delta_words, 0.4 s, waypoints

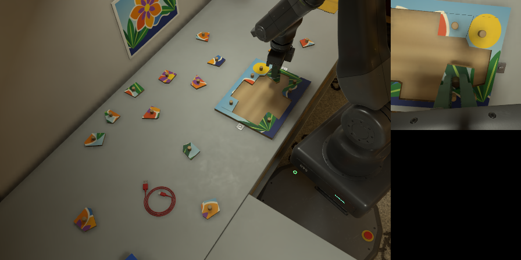R 210 862 794, -1 100 0, 44 1 90, 11. Base. Camera 937, -6 83 55, 100 8 0

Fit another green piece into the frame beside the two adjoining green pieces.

R right 37 down 24 away 18 cw 2 close 11 B500500500
